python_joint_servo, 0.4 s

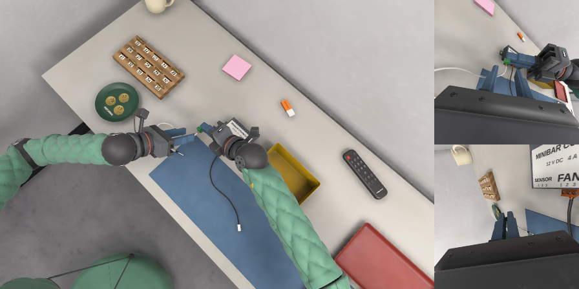R joints 80 42 -90 107 -69 30 54, 768 33 81, 12 86 -50, -7 -49 -87, 6. L joints 33 32 -38 132 -157 75 67, 710 61 101, 77 -40 -50, -12 -86 50, 36. Torso joints 611. Camera 507 -217 1012, 24 19 -95, 61 -80 -1
right.servo_j([1.394, 0.739, -1.571, 1.864, -1.209, 0.525, 0.950])
right.gripper.move(0.006)
left.servo_j([0.568, 0.563, -0.656, 2.306, -2.738, 1.315, 1.163])
left.gripper.move(0.036)
torso.move(0.611)

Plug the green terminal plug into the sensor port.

right.servo_j([1.394, 0.736, -1.572, 1.862, -1.210, 0.524, 0.950])
right.gripper.move(0.000)
left.servo_j([0.569, 0.564, -0.655, 2.309, -2.735, 1.318, 1.164])
